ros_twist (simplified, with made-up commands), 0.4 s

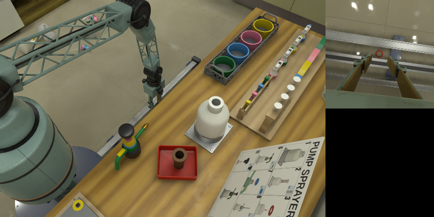R 771 38 121, 0 0 -100, 100 -1 0, 64. Base. Camera 21 -668 1597, 42 36 -83, 63 -78 -2

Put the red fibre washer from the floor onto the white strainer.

twist: {linear: {x: -0.006, y: -0.003, z: -0.029}, angular: {x: 0.00, y: 0.00, z: 0.00}}
gripper: {position: 0.064}
cmd_vel: {linear: {x: 0.000, y: 0.000}, angular: {z: 0.000}}
